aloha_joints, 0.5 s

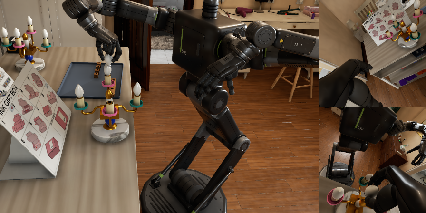R joints 106 23 -91 72 140 -101 -86, 416 -76 1182, -1 -2 -100, -81 59 0, 25, tips 16 26 124, 24 65 125, 6 66 125, -10 43 55, -22 42 51. L joints 69 120 -39 140 117 -64 9, 234 336 1185, 1 0 -100, -94 34 -1, 96, tips 15 12 123, 21 -106 124, 4 -106 125, -13 -107 122, -28 -104 102. Torso joints 355. Base. Camera 867 949 1652, -48 -70 -52, -84 54 5
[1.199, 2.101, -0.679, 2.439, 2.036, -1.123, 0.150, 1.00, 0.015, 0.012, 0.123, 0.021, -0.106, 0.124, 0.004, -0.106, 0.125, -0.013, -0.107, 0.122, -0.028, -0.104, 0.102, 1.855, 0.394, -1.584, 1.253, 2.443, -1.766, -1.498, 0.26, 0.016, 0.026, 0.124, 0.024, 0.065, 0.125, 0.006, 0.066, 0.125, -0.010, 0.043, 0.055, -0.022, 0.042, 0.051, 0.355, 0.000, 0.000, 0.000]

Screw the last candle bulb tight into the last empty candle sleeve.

[1.196, 2.098, -0.661, 2.448, 2.037, -1.127, 0.167, 1.00, 0.015, 0.012, 0.123, 0.021, -0.106, 0.124, 0.004, -0.106, 0.125, -0.013, -0.107, 0.122, -0.028, -0.104, 0.102, 1.855, 0.407, -1.583, 1.264, 2.443, -1.767, -1.500, 0.11, 0.016, 0.038, 0.121, 0.023, 0.059, 0.123, 0.006, 0.060, 0.123, -0.010, 0.043, 0.056, -0.022, 0.042, 0.051, 0.355, 0.049, 0.109, -0.003]
